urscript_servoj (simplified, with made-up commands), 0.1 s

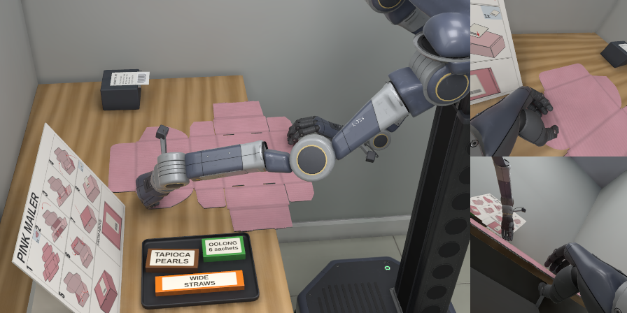R joints -7 -44 -6 79 10 63 -10, 275 -164 2, 87 2 -50, 50 1 87, 33, tips 15 22 124, 21 71 125, 4 70 125, -12 71 122, -28 74 109. L joints 3 58 -36 21 71 -58 4, 643 20 36, -38 -62 -69, -92 17 35, 31, tips 15 -24 124, 21 -69 126, 4 -70 125, -12 -69 121, -26 -69 109. Torso joints 623. Base. Camera 590 1272 1080, -8 -79 -61, -100 9 1
right: servoj([-0.1158, -0.7694, -0.1048, 1.3723, 0.1729, 1.1070, -0.1722])
right: rq_move(167)
right: set_thumb([0.015, 0.022, 0.124])
right: set_index([0.021, 0.071, 0.125])
right: set_middle([0.004, 0.070, 0.125])
right: set_ring([-0.012, 0.071, 0.122])
right: set_little([-0.028, 0.074, 0.109])
left: servoj([0.0576, 1.0101, -0.6355, 0.3642, 1.2430, -1.0122, 0.0658])
left: rq_move(174)
left: set_thumb([0.015, -0.024, 0.124])
left: set_index([0.021, -0.069, 0.126])
left: set_middle([0.004, -0.070, 0.125])
left: set_ring([-0.012, -0.069, 0.121])
left: set_little([-0.026, -0.069, 0.109])
set_torso([0.623])
set_base([0.000, 0.000, 0.0000])

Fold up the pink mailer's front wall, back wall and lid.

right: servoj([-0.1164, -0.7704, -0.1037, 1.3761, 0.1733, 1.1011, -0.1720])
left: servoj([0.0509, 1.0089, -0.6324, 0.3458, 1.2474, -1.0106, 0.0556])
left: rq_move(173)
left: set_thumb([0.015, -0.023, 0.124])
left: set_middle([0.004, -0.070, 0.126])
left: set_ring([-0.013, -0.070, 0.122])
left: set_little([-0.028, -0.073, 0.109])
set_base([0.000, 0.000, -0.0001])
